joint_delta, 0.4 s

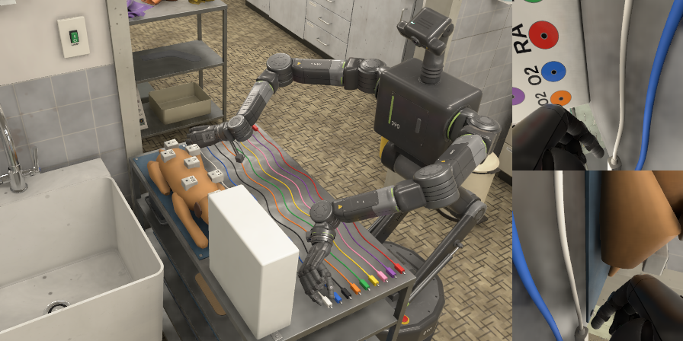R joints 85 56 -100 84 -160 77 -146, 579 -527 22, -10 -83 -54, 99 -11 -2, 10, tips 15 29 124, 16 64 125, 6 44 74, -10 40 66, -21 39 60. L joints 99 20 -124 72 39 -79 48, 661 279 23, 6 84 -54, -100 8 2, 11, tips 15 -29 124, 15 -65 126, 6 -44 75, -10 -40 66, -21 -39 60. Torso joints 241. Base. Camera 1389 915 1141, -48 -64 -60, -81 58 4

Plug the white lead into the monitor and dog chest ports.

R507491471490502496519492t500506500i500494500m500500500r500500500l500500500 L488495499490494503506491t500494500i501508500m500500500r500499500l500500499 B500500500
